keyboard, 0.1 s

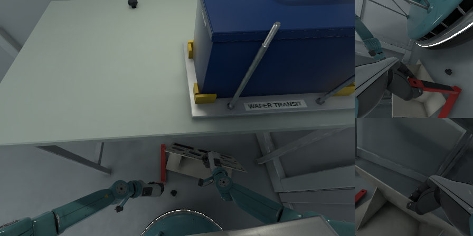R 140 794 182, -27 94 22, 20 -17 96, 0, tips 15 37 124, 21 50 125, 4 52 124. L -96 798 64, 12 91 39, -98 4 21, 12, tips 16 -28 124, 16 -65 125, 7 -45 62. Base. Head -8 62. Camera 1046, 0 88 47, 100 0 0

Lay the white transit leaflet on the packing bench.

R> s2 L> x12
